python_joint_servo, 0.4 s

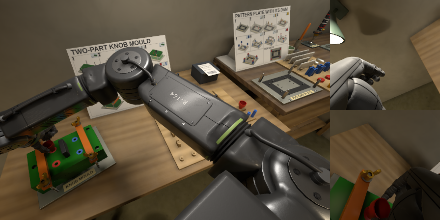R joints 96 -2 -107 78 63 -80 102, 563 82 101, 0 -1 -100, 96 -28 0, 17, tips 13 17 104, 13 57 105, 5 36 58, -8 35 51, -18 34 46. L joints -6 119 25 110 104 -64 33, 476 344 345, 0 0 -100, -100 0 0, 81, tips 13 10 103, 18 -89 104, 3 -90 105, -11 -90 102, -24 -88 86. Torso joints 665. Base. Head -38 46. Camera 117 -48 537, 55 -43 -72, -62 -78 0
right.servo_j([1.684, -0.032, -1.867, 1.360, 1.095, -1.400, 1.776])
right.gripper.move(0.017)
right.move_thumb(0.013, 0.017, 0.104)
right.move_index(0.013, 0.057, 0.105)
right.move_middle(0.005, 0.036, 0.058)
right.move_ring(-0.008, 0.035, 0.051)
right.move_little(-0.018, 0.034, 0.046)
left.servo_j([-0.107, 2.069, 0.439, 1.914, 1.809, -1.111, 0.575])
left.gripper.move(0.081)
left.move_thumb(0.013, 0.010, 0.103)
left.move_index(0.018, -0.089, 0.104)
left.move_middle(0.003, -0.090, 0.105)
left.move_ring(-0.011, -0.090, 0.102)
left.move_little(-0.024, -0.088, 0.086)
torso.move(0.665)
base.move(0.000, 0.000, 0.000)
head.move(-0.669, 0.797)

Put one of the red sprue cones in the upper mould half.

right.servo_j([1.687, -0.032, -1.864, 1.358, 1.098, -1.403, 1.773])
right.gripper.move(0.020)
right.move_thumb(0.013, 0.014, 0.104)
right.move_index(0.013, 0.060, 0.105)
